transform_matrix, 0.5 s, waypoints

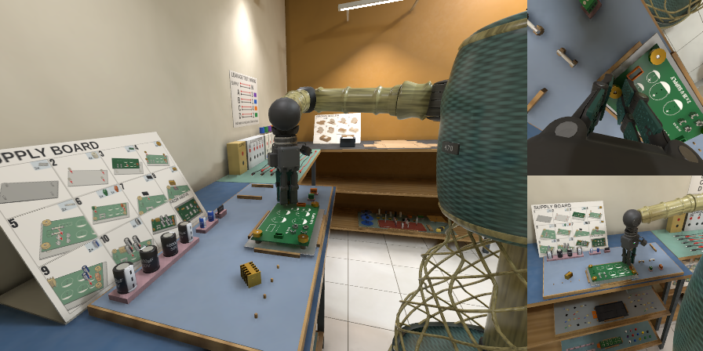R 613 -31 67, 0 0 -100, -28 96 0, 18. Base. Camera 626 648 300, 7 -97 -24, -100 -6 -5
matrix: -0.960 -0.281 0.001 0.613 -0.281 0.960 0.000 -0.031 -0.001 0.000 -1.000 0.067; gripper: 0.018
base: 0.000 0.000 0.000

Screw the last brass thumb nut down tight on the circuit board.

matrix: -0.734 0.679 -0.001 0.613 0.679 0.734 0.000 -0.031 0.001 -0.001 -1.000 0.067; gripper: 0.012
base: 0.000 0.000 0.001
